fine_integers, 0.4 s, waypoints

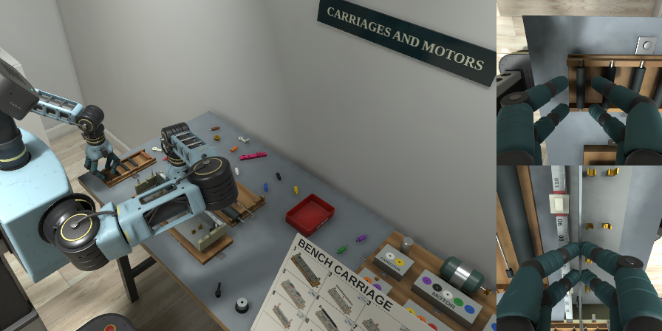R 437 -45 111, 0 0 -100, -100 0 0, 0, tips 18 -5 130, 19 7 131, -19 7 131, -19 -5 131. L 347 281 45, 0 0 -100, 100 0 0, 23, tips 19 20 131, 19 -19 131, -19 -20 131, -19 19 131. Base. Camera -88 -815 1039, 54 52 -66, 70 -71 3
43744,-4531,11125,-22155,22243,-25,0,1827,-480,13027,1857,747,13116,-1857,743,13069,-1857,-493,13076,34709,28074,4525,-22216,-22203,-48,2347,1860,2025,13084,1857,-1942,13113,-1857,-1977,13120,-1857,1943,13109,0,0,0

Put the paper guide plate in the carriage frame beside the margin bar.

43997,-4363,10919,-22342,22434,218,0,1827,1827,11615,1857,-2894,10355,-1857,-2744,10381,-1857,2984,10355,34742,28074,4518,-22220,-22206,-60,2380,1860,1993,13085,1857,-1900,13072,-1857,-1975,13108,-1857,1894,13052,4,1,2
